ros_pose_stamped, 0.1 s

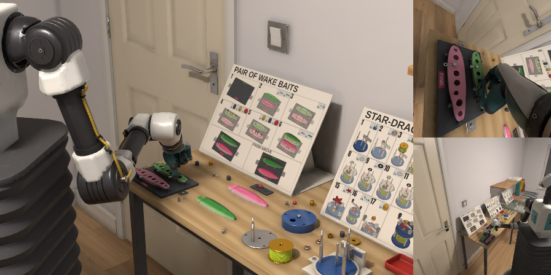R 450 -307 18, 4 -17 -99, 97 25 0, 0, tips 18 36 106, 19 55 107, 7 44 69, -10 41 61, -22 40 55. Base. Camera -1199 -805 837, 90 22 -38, 23 -97 -2
pose: {position: {x: 0.4505, y: -0.3074, z: 0.0185}, orientation: {x: 0.612, y: 0.786, z: -0.054, w: 0.067}}
gripper: {position: 0.0000}
thumb: {thumb_x: 0.0176, thumb_y: 0.0360, thumb_z: 0.1056}
index: {index_x: 0.0189, index_y: 0.0546, index_z: 0.1070}
middle: {middle_x: 0.0067, middle_y: 0.0440, middle_z: 0.0686}
ring: {ring_x: -0.0103, ring_y: 0.0409, ring_z: 0.0607}
little: {little_x: -0.0215, little_y: 0.0405, little_z: 0.0552}
base: {forward: 0.0000, left: 0.0000, turn_left: 0.000}

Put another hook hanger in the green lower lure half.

pose: {position: {x: 0.4505, y: -0.3074, z: 0.0182}, orientation: {x: 0.612, y: 0.786, z: -0.054, w: 0.067}}
gripper: {position: 0.0033}
thumb: {thumb_x: 0.0176, thumb_y: 0.0323, thumb_z: 0.1056}
index: {index_x: 0.0184, index_y: 0.0593, index_z: 0.1071}
middle: {middle_x: 0.0066, middle_y: 0.0440, middle_z: 0.0690}
ring: {ring_x: -0.0100, ring_y: 0.0408, ring_z: 0.0608}
little: {little_x: -0.0213, little_y: 0.0399, little_z: 0.0556}
